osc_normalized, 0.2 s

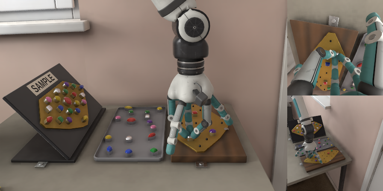R 654 83 781, 1 0 -100, -69 73 -1, 5, tips 0 -9 144, 102 -33 138, 8 9 146, -6 8 145, -103 -33 138. Base. Camera 598 -587 1100, -8 95 -31, 100 6 -5

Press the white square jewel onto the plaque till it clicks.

[0.000, -0.002, 0.006, 0.000, 0.000, 0.000, 0.99, 0.000, 0.000, 0.000, -0.006, 0.002, 0.005, 0.000, 0.000, 0.000, 0.000, 0.000, 0.000, 0.000, 0.000, 0.000, 0.000, 0.000, 0.000]
